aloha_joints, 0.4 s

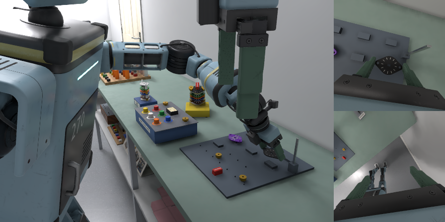R joints -3 139 35 99 137 -90 32, 398 -312 441, 0 0 -100, 0 -100 0, 110. L joints 100 21 -108 76 -121 67 90, 634 169 68, 46 20 -87, 41 -91 0, 74. Torso joints 490. Base. Camera 325 -639 547, -3 93 -37, 100 2 -4
[1.750, 0.370, -1.884, 1.318, -2.108, 1.174, 1.579, 0.67, -0.046, 2.425, 0.607, 1.732, 2.393, -1.576, 0.558, 1.00, 0.490, 0.000, 0.000, 0.000]

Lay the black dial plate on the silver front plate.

[1.833, 0.454, -1.851, 1.451, -2.068, 1.253, 1.567, 0.63, -0.045, 2.426, 0.607, 1.733, 2.393, -1.575, 0.559, 1.00, 0.490, 0.000, 0.000, 0.000]
